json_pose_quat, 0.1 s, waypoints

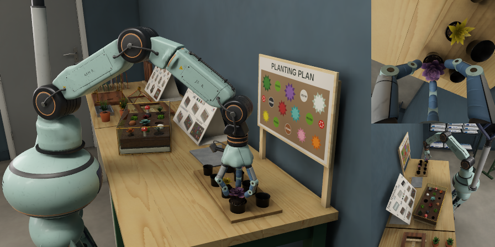R 481 -388 81, 0 0 -100, 100 0 0, 53, tips 0 -34 146, 30 17 146, -30 17 146. Base. Camera 60 -1293 626, 27 91 -32, 95 -30 -4
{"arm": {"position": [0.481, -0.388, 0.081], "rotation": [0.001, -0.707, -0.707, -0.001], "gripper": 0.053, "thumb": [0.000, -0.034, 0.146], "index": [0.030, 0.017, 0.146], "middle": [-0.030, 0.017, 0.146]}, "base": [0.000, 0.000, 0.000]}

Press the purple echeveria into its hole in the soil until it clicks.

{"arm": {"position": [0.481, -0.380, 0.123], "rotation": [-0.003, -0.707, -0.707, -0.001], "gripper": 0.039, "thumb": [0.000, -0.021, 0.142], "index": [0.012, 0.007, 0.139], "middle": [-0.012, 0.007, 0.140]}}
